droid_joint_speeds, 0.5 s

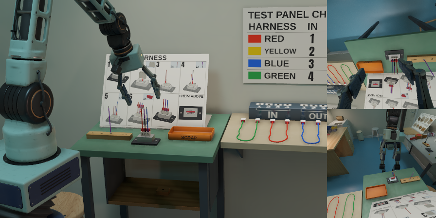R joints 2 12 -1 119 -10 26 -16, 529 -48 201, 38 -10 -92, -31 92 -23, 90. Torso joints 345. Base. Camera -972 -956 699, 84 46 -30, 47 -88 -5

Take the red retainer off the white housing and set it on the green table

[0.69, 0.09, 0.68, 0.10, 1.12, -0.41, -0.86, 0.35, 0.000, 0.000, 0.000, 0.000]
